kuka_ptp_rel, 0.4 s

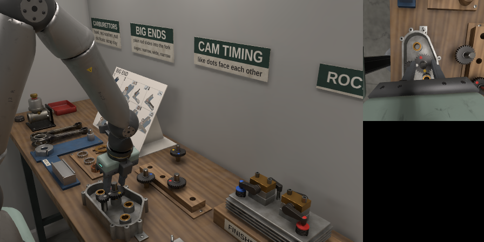R joints 23 19 31 134 17 31 -106, 381 103 78, -4 31 -95, 99 14 0, 40. Torso joints 542. Camera 53 -646 597, 56 74 -38, 79 -61 -1

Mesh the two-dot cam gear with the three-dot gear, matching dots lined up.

PTP_REL {A1 0.41, A2 -1.58, A3 0.41, A4 -0.26, A5 0.53, A6 1.68, A7 0.26}
